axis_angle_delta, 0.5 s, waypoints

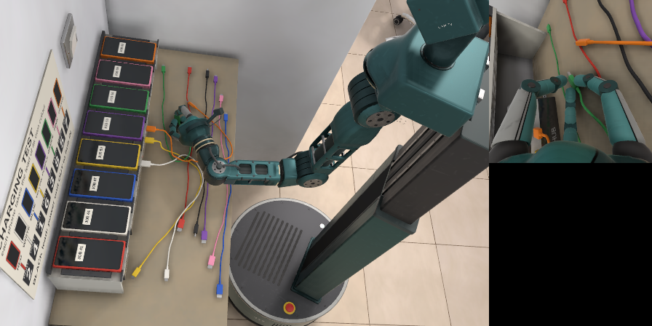R 536 13 23, 69 -49 -54, -40 36 -84, 14, tips 0 -15 152, 13 8 152, -14 8 152. Base. Camera 205 733 1228, 7 -49 -87, -89 -41 17

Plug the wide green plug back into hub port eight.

position: 0.2 0.1 -0.3; rotation: 0.33 -0.07 -0.94 2.4; gripper: 2.1; thumb: 0.0 -0.2 0.0; index: 0.2 0.1 -0.1; middle: -0.4 0.3 0.1
base: 0.0 0.0 0.0
